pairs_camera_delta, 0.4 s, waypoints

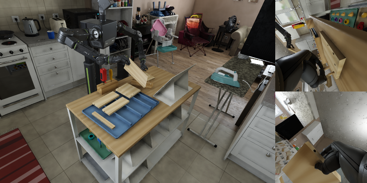R -69 -207 1170, 78 54 32, 63 -61 -48, 8, tips 13 25 104, 18 47 106, 1 46 103, -10 44 101, -23 44 91. L 101 -231 1732, 65 73 -19, 60 -36 71, 0, tips 14 -29 91, 16 -45 92, 6 -37 57, -8 -34 51, -18 -34 46. Base. Camera 1646, 7 -82 -57

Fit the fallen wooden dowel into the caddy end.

R: position x=+0 y=-1 z=+0 rotation rx=+0.0 ry=+0.2 rz=-0.3 grip=-8 thumb thumb_x=+2 thumb_y=+42 thumb_z=-25 index index_x=-3 index_y=-28 index_z=-18 middle middle_x=+2 middle_y=-9 middle_z=-5 ring ring_x=+1 ring_y=-5 ring_z=-3 little little_x=+0 little_y=-2 little_z=-1 | L: position x=-1 y=+4 z=+2 thumb thumb_x=+0 thumb_y=-4 thumb_z=-2 index index_x=+1 index_y=+4 index_z=-2 middle middle_x=+0 middle_y=+0 middle_z=+0 ring ring_x=+0 ring_y=+0 ring_z=+0 little little_x=+0 little_y=-1 little_z=+0 | base forward=+0 left=+0 turn_left=+0.0
